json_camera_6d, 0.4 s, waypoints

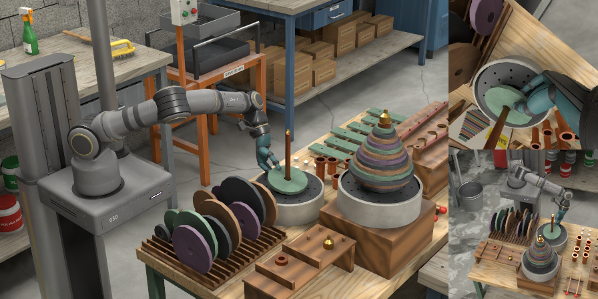R 152 62 1977, 55 63 -55, -16 73 67, 11, tips 12 26 104, 16 49 106, 3 49 106. Base. Camera 1089, -4 -88 -47
{"arm": {"position": [0.152, 0.062, 1.977], "rotation": [-0.818, 0.280, -0.503, -0.160, 0.729, 0.666], "gripper": 0.011, "thumb": [0.012, 0.026, 0.104], "index": [0.016, 0.049, 0.106], "middle": [0.003, 0.049, 0.106]}, "base": [0.000, 0.000, 0.000]}

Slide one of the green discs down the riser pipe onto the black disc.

{"arm": {"position": [0.138, 0.049, 1.990], "rotation": [-0.818, 0.279, -0.503, -0.160, 0.728, 0.666], "gripper": 0.035, "thumb": [0.013, 0.017, 0.105], "index": [0.017, 0.066, 0.104], "middle": [0.004, 0.065, 0.104]}, "base": [0.000, -0.001, 0.000]}
